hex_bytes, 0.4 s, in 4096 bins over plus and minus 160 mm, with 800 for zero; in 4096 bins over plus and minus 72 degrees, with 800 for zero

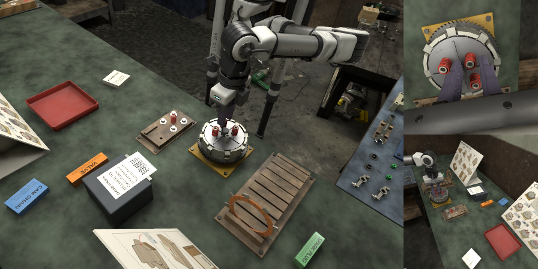R 99 501 517, 0 100 0, 63 0 78, 24. Base. Camera 610, 5 74 67, 100 -7 0

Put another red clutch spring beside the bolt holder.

80980280D800800800FF4800800800
